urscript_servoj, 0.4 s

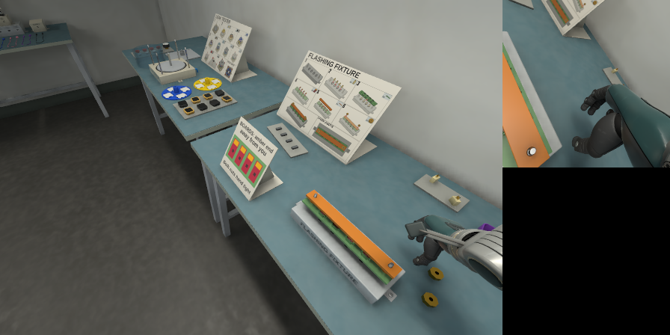R joints 48 65 -57 123 42 -70 55, 503 -210 93, 1 0 -100, 100 4 1, 46, tips 15 16 125, 24 77 126, 6 78 125, -10 40 66, -21 39 59. Torso joints 672. Base. Camera 125 31 596, 63 31 -71, 44 -90 0
servoj([0.8327, 1.1387, -0.9964, 2.1475, 0.7399, -1.2223, 0.9557])
rq_move(132)
set_thumb([0.015, 0.016, 0.125])
set_index([0.024, 0.077, 0.126])
set_middle([0.006, 0.078, 0.125])
set_ring([-0.010, 0.040, 0.066])
set_little([-0.021, 0.039, 0.059])
set_torso([0.672])
set_base([0.000, 0.000, 0.0000])

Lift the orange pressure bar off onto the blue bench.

servoj([0.9506, 0.8000, -1.0572, 2.2027, 0.5657, -1.7561, 1.3550])
set_ring([-0.010, 0.040, 0.065])
set_base([0.000, 0.000, -0.0003])
